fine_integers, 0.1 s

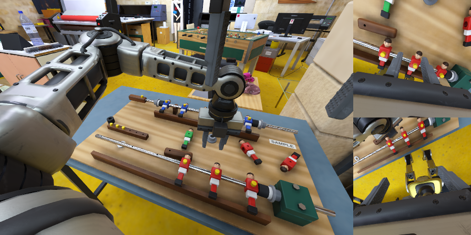R 277 37 417, 0 0 -100, 0 -100 0, 110. L 411 101 146, 0 0 -100, 38 -92 0, 41. Base. Head 33 39. Camera 112 46 483, 65 42 -63, 54 -84 0
27711,3729,41734,-31415,0,-10,11000,41053,10082,14640,-30780,-6117,58,4099,0,0,0,5679,6810

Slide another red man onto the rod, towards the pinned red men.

27686,3710,41744,-31407,-2,-2,11000,45082,6171,14215,-30305,-8277,-28,4678,-2,-2,-1,5686,6791
